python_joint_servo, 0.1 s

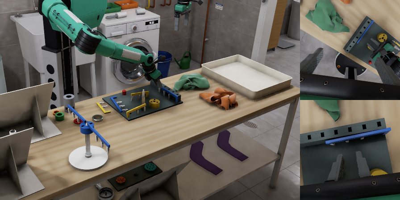R joints 78 24 -110 91 -107 36 9, 603 12 98, 19 45 -87, 91 -41 -1, 26. L joints 98 31 -87 85 96 -98 55, 653 150 415, 0 0 -100, 0 -100 0, 110. Torso joints 762. Base. Camera 1460 -1649 1017, -42 77 -48, 87 50 4
right.servo_j([1.366, 0.417, -1.925, 1.591, -1.866, 0.633, 0.162])
right.gripper.move(0.026)
left.servo_j([1.711, 0.537, -1.510, 1.486, 1.677, -1.712, 0.961])
left.gripper.move(0.110)
torso.move(0.762)
base.move(0.000, 0.000, 0.000)

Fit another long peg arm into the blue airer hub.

right.servo_j([1.342, 0.384, -1.927, 1.563, -1.902, 0.616, 0.161])
